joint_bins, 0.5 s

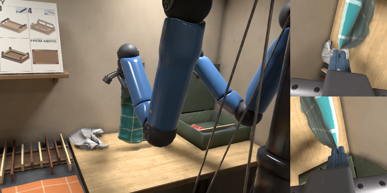R joints -23 10 125 -3 -101 -68, 520 -38 279, 52 17 -84, 85 -4 52, 3. L joints 1 6 130 12 -103 -85, 519 179 278, 52 -19 -83, -85 -6 -52, 3. Torso joints 755. Base. Camera -424 577 549, 85 -45 -26, -45 -89 5

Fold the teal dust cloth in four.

128 128 128 128 128 128 8 128 128 128 128 128 128 7 128 128 128 128
